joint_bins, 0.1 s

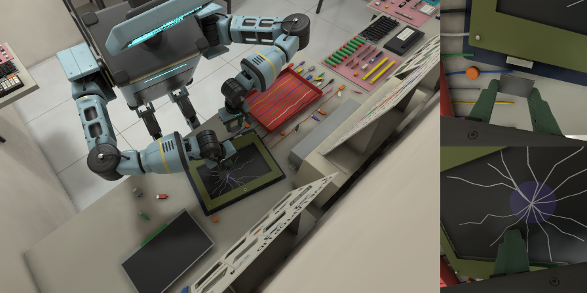R joints 114 14 -87 89 86 -71 80, 517 58 29, 4 35 -94, -8 -93 -35, 0. L joints 138 42 -109 129 94 -76 79, 393 160 47, 0 1 -100, -9 -100 -1, 41. Torso joints 332. Base. Camera 899 -174 907, -45 24 -86, 52 86 -4

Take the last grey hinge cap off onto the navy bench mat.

127 128 127 128 128 129 128 0 122 128 125 129 120 131 131 73 130 128 128 128
